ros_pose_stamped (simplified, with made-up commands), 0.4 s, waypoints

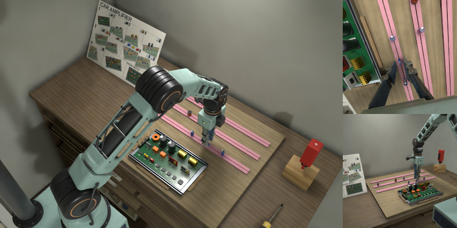R 570 -77 66, -1 1 -100, 100 0 -1, 23. Base. Camera -132 -469 1170, 49 41 -77, 63 -77 0
pose: {position: {x: 0.5697, y: -0.0773, z: 0.0662}, orientation: {x: -0.709, y: -0.706, z: 0.001, w: 0.005}}
gripper: {position: 0.0230}
base: {forward: 0.0000, left: 0.0000, turn_left: 0.000}

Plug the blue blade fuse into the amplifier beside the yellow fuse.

pose: {position: {x: 0.5695, y: -0.0770, z: 0.0494}, orientation: {x: -0.710, y: -0.704, z: -0.001, w: 0.002}}
base: {forward: 0.0001, left: 0.0000, turn_left: 0.000}
